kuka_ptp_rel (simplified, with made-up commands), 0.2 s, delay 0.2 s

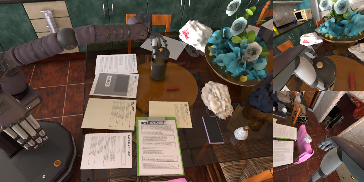R joints -33 20 14 99 -53 59 66, 562 49 417, 0 0 -100, 100 0 0, 114, tips 15 -24 137, 21 109 141, 4 109 141, -13 110 136, -28 111 118. L joints 30 53 -49 41 27 35 37, 556 855 194, 41 -2 -91, -4 -100 0, 72, tips 15 16 140, 15 -104 141, 7 -38 66, -9 -37 58, -23 -36 52. Torso joints 517. Camera 1023 10 968, -39 51 -77, 79 61 0

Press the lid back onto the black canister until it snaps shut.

L: PTP_REL {A1 0.37, A2 0.92, A3 0.56, A4 0.61, A5 0.34, A6 -1.56, A7 -0.31}
L: GRIP(57.3)
